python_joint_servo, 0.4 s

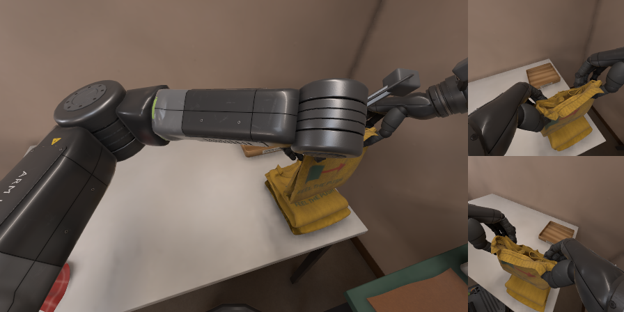R joints 85 74 -63 105 111 -71 16, 437 -276 1051, -24 39 -89, 91 42 -6, 7, tips 16 43 122, 21 67 124, 4 63 125, -12 71 121, -28 64 109. L joints 99 -2 -78 105 56 -97 127, 400 -175 1050, 7 -46 -89, -96 -26 6, 10, tips 15 -42 122, 21 -63 125, 4 -71 124, -12 -63 122, -27 -66 109. Torso joints 259. Base. Head 0 42. Camera 111 -3 1349, 69 0 -72, 0 -100 0
right.servo_j([1.484, 1.296, -1.099, 1.834, 1.940, -1.242, 0.273])
right.gripper.move(0.007)
right.move_thumb(0.016, 0.043, 0.122)
right.move_index(0.021, 0.067, 0.124)
right.move_middle(0.004, 0.063, 0.125)
right.move_ring(-0.012, 0.071, 0.121)
right.move_little(-0.028, 0.064, 0.109)
left.servo_j([1.728, -0.041, -1.365, 1.827, 0.973, -1.701, 2.216])
left.gripper.move(0.010)
left.move_thumb(0.015, -0.042, 0.122)
left.move_index(0.021, -0.063, 0.125)
left.move_middle(0.004, -0.071, 0.124)
left.move_ring(-0.012, -0.063, 0.122)
left.move_little(-0.027, -0.066, 0.109)
torso.move(0.259)
base.move(0.000, 0.000, 0.000)
head.move(0.000, 0.732)

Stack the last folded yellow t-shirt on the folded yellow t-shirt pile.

right.servo_j([1.456, 1.363, -1.100, 1.865, 1.971, -1.222, 0.229])
right.gripper.move(0.005)
right.move_thumb(0.016, 0.044, 0.121)
right.move_index(0.021, 0.066, 0.124)
right.move_middle(0.004, 0.062, 0.125)
left.servo_j([1.780, -0.082, -1.428, 1.824, 1.009, -1.664, 2.296])
left.gripper.move(0.006)
left.move_thumb(0.016, -0.044, 0.122)
left.move_index(0.021, -0.061, 0.124)
left.move_ring(-0.012, -0.064, 0.122)
head.move(-0.003, 0.731)
